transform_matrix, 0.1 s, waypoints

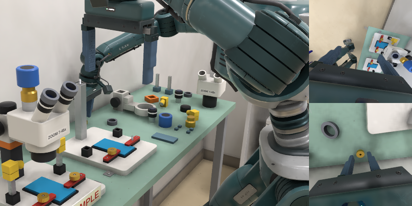R 577 -194 16, 16 -4 -99, 24 97 0, 39. L 329 366 351, 1 0 -100, 94 -35 1, 110. Base. Camera 175 1018 541, 12 -93 -35, -99 -15 4
right matrix: -0.956 0.245 0.160 0.577 0.241 0.970 -0.043 -0.194 -0.166 -0.002 -0.986 0.016; gripper: 0.039
left matrix: 0.350 0.937 0.007 0.329 0.937 -0.350 -0.005 0.366 -0.002 0.008 -1.000 0.351; gripper: 0.110
base: 0.000 0.000 0.000

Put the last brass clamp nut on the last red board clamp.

right matrix: -0.954 0.251 0.166 0.578 0.248 0.968 -0.041 -0.195 -0.171 0.002 -0.985 -0.001
left matrix: 0.354 0.935 0.008 0.329 0.935 -0.354 -0.003 0.366 0.000 0.008 -1.000 0.351
